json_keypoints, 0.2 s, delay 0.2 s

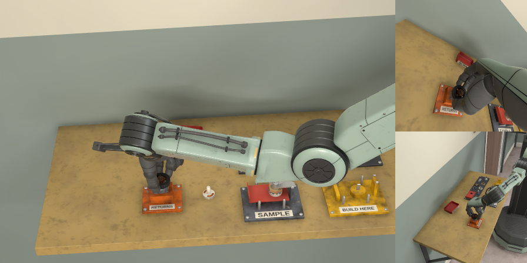R 637 -361 66, 0 1 -100, -44 -90 0, 37, tips 20 27 148, 31 83 150, 8 83 149, -13 49 75. Camera 703 738 1094, -11 -77 -63, -98 18 -4
{"arm": {"points": [637.0, -361.7, 185.5, 648.9, -335.4, 65.6, 624.2, -386.4, 65.4], "thumb": [20.0, 27.3, 148.4], "index": [31.2, 83.1, 149.7], "middle": [7.5, 83.0, 149.2], "ring": [-13.4, 48.7, 75.4]}}

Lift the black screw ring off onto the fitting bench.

{"arm": {"points": [636.4, -361.2, 185.9, 634.7, -340.8, 65.8, 638.5, -382.3, 66.0], "thumb": [20.5, 45.5, 144.0], "index": [30.1, 72.2, 147.9], "middle": [7.7, 75.3, 147.5], "ring": [-13.4, 49.7, 71.4]}}
